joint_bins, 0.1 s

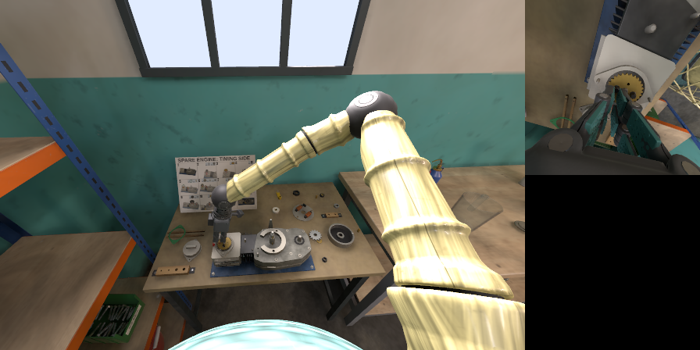R joints 110 13 56 115 -82 -43 -1, 565 140 929, -2 21 -98, -100 -8 0, 7. Torso joints 714. Camera 136 -7 1576, 79 -6 -61, -7 -100 0

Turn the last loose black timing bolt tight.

131 125 125 130 119 130 168 0 129
